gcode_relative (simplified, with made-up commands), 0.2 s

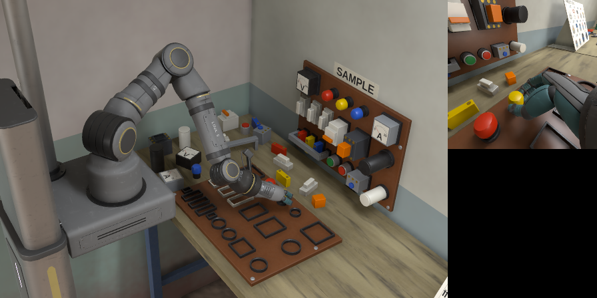R 492 -129 42, 63 32 -70, 41 -91 -5, 22, tips 18 20 104, 18 56 105, 3 52 104. Base. Camera -361 -1138 1081, 45 70 -56, 84 -54 0

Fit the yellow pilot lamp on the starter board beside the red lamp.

G91 G1 X-0.6 Y0.8 Z4.2 A-0.1 B0.3 C0.0 S7.7
M100 (thumb) 1.9 -22.9 9.0
M100 (index) 1.4 15.5 4.6
M100 (middle) -1.0 5.3 1.1
